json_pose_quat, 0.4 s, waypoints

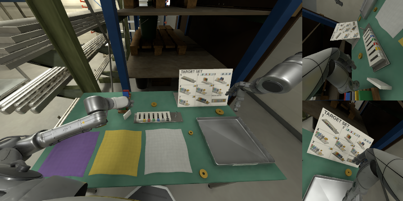R 593 -344 253, 0 0 -100, 99 -14 0, 104, tips 9 -10 133, 25 112 135, 7 113 135, -11 113 131. L 556 259 132, 54 15 -83, -49 86 -16, 34, tips 14 -26 134, 26 -76 135, 7 -76 135, -10 -44 71. Base. Head 10 44. Camera 135 14 634, 71 13 -70, 18 -98 0
{"right": {"position": [0.593, -0.344, 0.253], "rotation": [0.000, -0.753, -0.658, 0.000], "gripper": 0.104, "thumb": [0.009, -0.010, 0.133], "index": [0.025, 0.112, 0.135], "middle": [0.007, 0.113, 0.135], "ring": [-0.011, 0.113, 0.131]}, "left": {"position": [0.556, 0.259, 0.132], "rotation": [0.292, -0.266, 0.918, -0.001], "gripper": 0.034, "thumb": [0.014, -0.026, 0.134], "index": [0.026, -0.076, 0.135], "middle": [0.007, -0.076, 0.135], "ring": [-0.010, -0.044, 0.071]}, "base": [0.000, 0.000, 0.000], "head": [0.176, 0.768]}

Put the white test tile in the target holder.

{"right": {"position": [0.594, -0.344, 0.253]}, "left": {"position": [0.530, 0.280, 0.112], "rotation": [0.361, -0.047, 0.930, -0.043], "gripper": 0.036, "thumb": [0.014, -0.025, 0.134], "index": [0.026, -0.077, 0.135], "ring": [-0.011, -0.044, 0.072]}, "head": [0.176, 0.771]}
